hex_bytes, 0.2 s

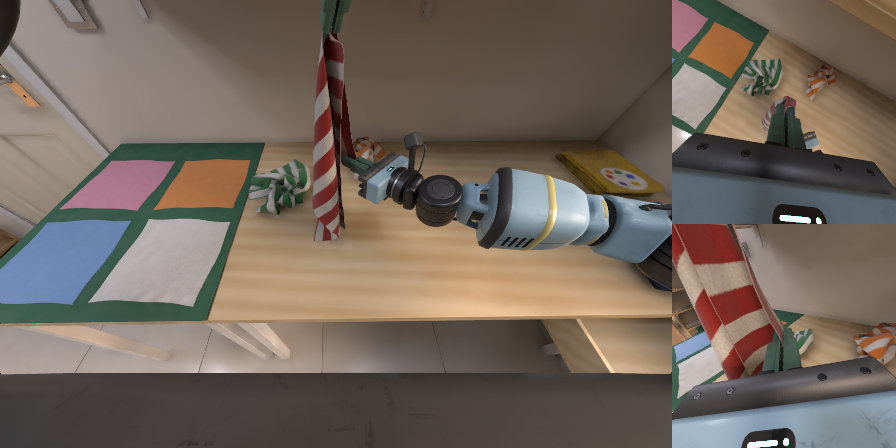R 29 302 420, -72 8 69, 69 0 72, 2. L -6 59 376, -20 79 58, 95 2 30, 2. Base. Head 0 52. Camera 1306, 0 78 62, 100 0 0

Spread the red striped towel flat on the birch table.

8428327AA9548027E8FA17FE7B5802795804914F9A800800800800800
